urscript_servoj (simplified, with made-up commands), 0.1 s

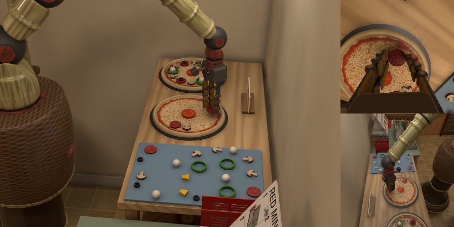R joints -29 42 27 67 0 43 -10, 639 342 61, 1 0 -100, 64 -77 0, 42. Torso joints 335. Base. Camera 827 -1168 1042, -19 81 -56, 97 22 0
servoj([-0.5128, 0.7368, 0.4690, 1.1737, -0.0050, 0.7501, -0.1774])
rq_move(174)
set_torso([0.335])
set_base([0.000, 0.000, 0.0000])

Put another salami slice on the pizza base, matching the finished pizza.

servoj([-0.5122, 0.7441, 0.4704, 1.1702, -0.0043, 0.7449, -0.1786])
